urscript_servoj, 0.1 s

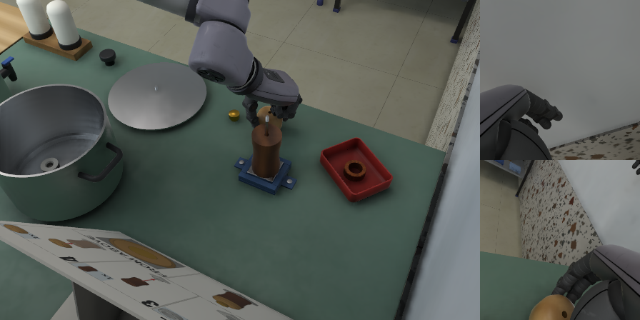R joints -9 1 80 32 -44 -53, 367 -213 38, 0 0 -100, 81 58 0, 42, tips 14 17 124, 23 74 125, 5 74 125, -11 40 61, -27 38 56. L joints 35 -17 46 157 46 -164, 637 -18 204, 0 0 -100, -100 0 0, 96, tips 15 12 123, 26 -105 124, 5 -106 125, -16 -106 122, -40 -102 103. Torso joints 693. Base. Camera 411 -810 644, -11 62 -78, 99 15 -2
servoj([-0.1502, 0.0212, 1.3947, 0.5551, -0.7688, -0.9263]) # right
rq_move(143) # right
set_thumb([0.014, 0.017, 0.124]) # right
set_index([0.023, 0.074, 0.125]) # right
set_middle([0.005, 0.074, 0.125]) # right
set_ring([-0.011, 0.040, 0.061]) # right
set_little([-0.027, 0.038, 0.056]) # right
servoj([0.6035, -0.2901, 0.8039, 2.7326, 0.8031, -2.8613]) # left
rq_move(0) # left
set_thumb([0.015, 0.012, 0.123]) # left
set_index([0.026, -0.105, 0.124]) # left
set_middle([0.005, -0.106, 0.125]) # left
set_ring([-0.016, -0.106, 0.122]) # left
set_little([-0.040, -0.102, 0.103]) # left
set_torso([0.693])
set_base([0.000, 0.000, 0.0000])

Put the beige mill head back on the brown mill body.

servoj([-0.2055, 0.0295, 1.5846, 0.5007, -0.8847, -0.8335]) # right
rq_move(181) # right
set_thumb([0.016, 0.034, 0.121]) # right
set_index([0.022, 0.066, 0.124]) # right
set_middle([0.005, 0.064, 0.123]) # right
set_ring([-0.011, 0.041, 0.059]) # right
set_little([-0.027, 0.038, 0.055]) # right
set_base([0.000, 0.000, -0.0001])
